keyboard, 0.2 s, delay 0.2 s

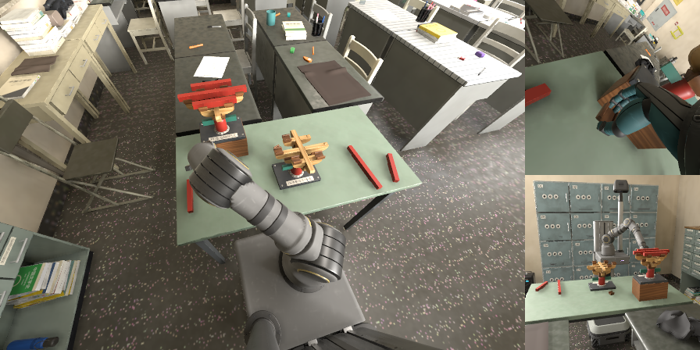R -234 666 496, 0 100 0, -36 0 93, 28, tips 14 20 105, 18 60 106, 3 60 105. Base. Head -15 57. Camera 763, 0 84 55, 100 0 0

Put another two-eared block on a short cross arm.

> d35 r21 w2 e8 x15
